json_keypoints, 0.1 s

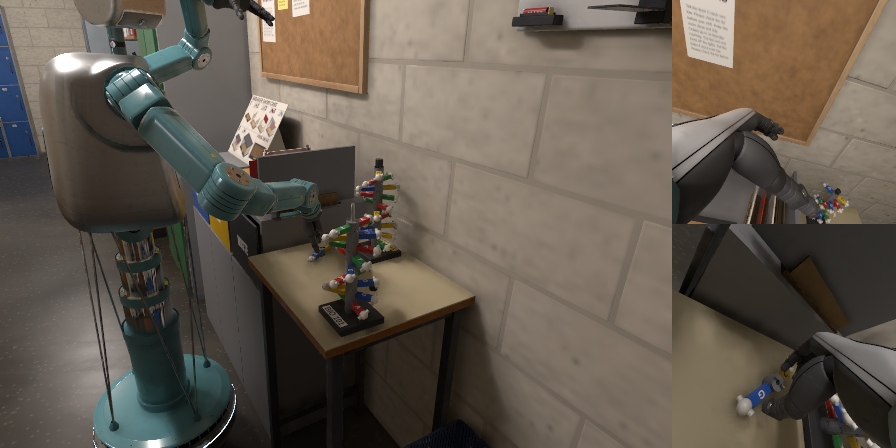R 476 -248 42, 18 -12 -98, 54 84 0, 32, tips 15 14 125, 15 79 126, 6 43 74. L 433 51 666, 31 -78 -55, -92 -39 4, 96, tips 15 12 123, 21 -106 124, 4 -106 125. Base. Camera -50 -1303 595, 45 81 -38, 87 -49 0
{"right": {"points": [453.5, -233.8, 159.4, 461.5, -270.2, 42.3, 489.6, -226.0, 42.2], "thumb": [15.0, 14.0, 124.6], "index": [15.4, 79.3, 126.0], "middle": [6.2, 43.4, 73.9]}, "left": {"points": [395.3, 144.5, 732.1, 379.3, 28.5, 668.4, 485.9, 74.1, 664.3], "thumb": [15.2, 11.9, 123.1], "index": [21.2, -105.6, 124.3], "middle": [4.1, -106.2, 125.3]}, "base": [0.0, 0.0, 0.000]}

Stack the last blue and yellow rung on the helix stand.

{"right": {"points": [459.8, -236.0, 163.6, 456.6, -268.5, 45.1, 491.3, -229.1, 45.0], "index": [15.4, 79.5, 126.0], "middle": [6.2, 43.4, 74.1]}, "left": {"points": [395.3, 144.6, 732.1, 379.3, 28.6, 668.4, 485.9, 74.1, 664.3]}}
